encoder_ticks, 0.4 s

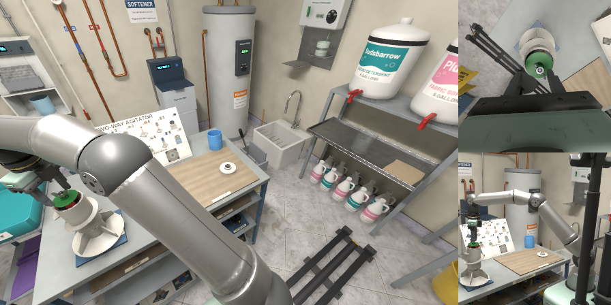R joints -30 39 9 60 -6 81 166, 560 357 292, 0 0 -100, 79 -62 0, 52. Torso joints 534. Base. Camera 4 105 735, 64 -41 -65, -54 -84 0
1708,2495,2147,2733,1983,2969,3932,52,534,0,0,2048

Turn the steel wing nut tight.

1723,2432,2186,2842,1968,2923,3769,52,534,0,0,2048
